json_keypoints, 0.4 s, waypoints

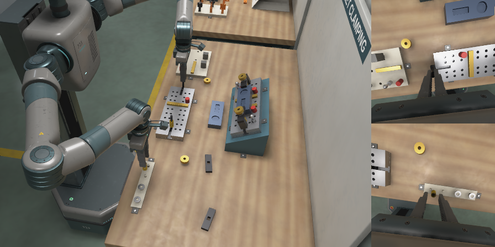R 436 -331 918, 0 1 -100, 0 -100 -1, 35. L 497 170 931, 0 0 -100, 0 -100 0, 9. Base. Camera 720 -1077 1936, -11 68 -72, 98 17 1
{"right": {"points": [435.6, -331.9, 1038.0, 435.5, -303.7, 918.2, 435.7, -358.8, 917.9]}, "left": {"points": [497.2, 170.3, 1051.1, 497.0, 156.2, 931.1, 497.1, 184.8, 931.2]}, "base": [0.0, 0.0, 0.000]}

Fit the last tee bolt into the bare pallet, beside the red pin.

{"right": {"points": [435.8, -332.0, 1037.9, 435.6, -303.8, 918.1, 435.9, -359.0, 917.8]}, "left": {"points": [497.1, 163.9, 1050.4, 496.9, 154.1, 930.4, 497.0, 174.1, 930.4]}, "base": [-0.1, 0.0, 0.000]}
